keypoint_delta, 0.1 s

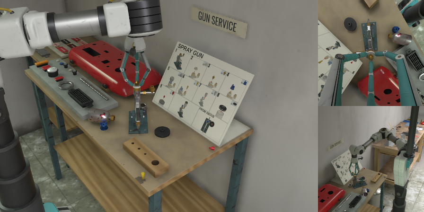R -91 647 1184, 0 100 0, -85 0 53, 28, tips 0 -20 199, 18 10 200, -18 10 200. Base. Camera 814, 0 54 84, 100 0 0

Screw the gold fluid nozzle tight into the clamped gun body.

R499500500503500531498500469t500501501i500499500m500500500 B500500500
